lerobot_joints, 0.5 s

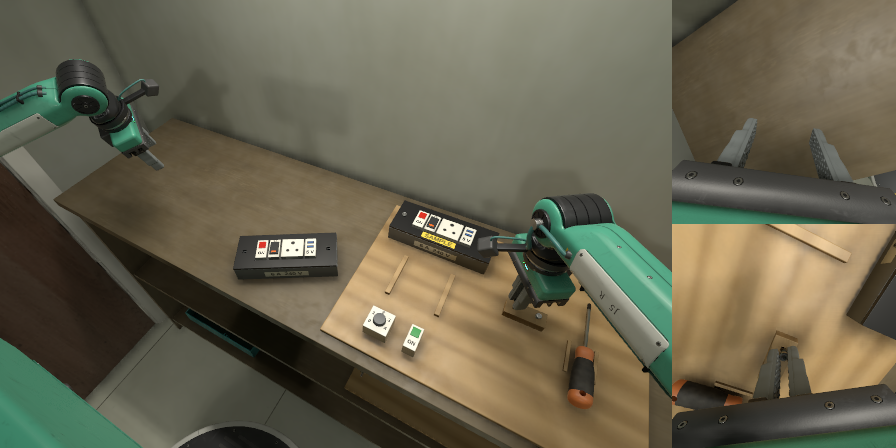R joints 94 59 -103 92 -89 80 -89, 615 -404 54, -1 -1 -100, 85 53 -1, 10. L joints 57 68 -47 117 67 -95 4, 558 407 146, 33 11 -94, -55 -79 -28, 61. Torso joints 580. Base. Camera 195 -291 635, 56 34 -76, 48 -88 -4
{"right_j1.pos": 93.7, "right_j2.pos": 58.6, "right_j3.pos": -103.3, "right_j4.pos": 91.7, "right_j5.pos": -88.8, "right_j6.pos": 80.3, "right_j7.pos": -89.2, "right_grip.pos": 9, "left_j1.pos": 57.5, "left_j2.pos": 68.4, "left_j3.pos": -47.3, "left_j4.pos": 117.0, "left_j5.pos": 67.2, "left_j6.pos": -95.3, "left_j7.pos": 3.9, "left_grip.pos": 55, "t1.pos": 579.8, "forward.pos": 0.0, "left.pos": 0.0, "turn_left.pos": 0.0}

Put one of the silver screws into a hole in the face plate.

{"right_j1.pos": 97.3, "right_j2.pos": 55.5, "right_j3.pos": -101.9, "right_j4.pos": 104.7, "right_j5.pos": -91.5, "right_j6.pos": 79.5, "right_j7.pos": -92.0, "right_grip.pos": 0, "left_j1.pos": 57.3, "left_j2.pos": 68.5, "left_j3.pos": -47.4, "left_j4.pos": 117.1, "left_j5.pos": 67.0, "left_j6.pos": -95.1, "left_j7.pos": 3.9, "left_grip.pos": 55, "t1.pos": 581.6, "forward.pos": 0.1, "left.pos": 0.0, "turn_left.pos": 0.0}
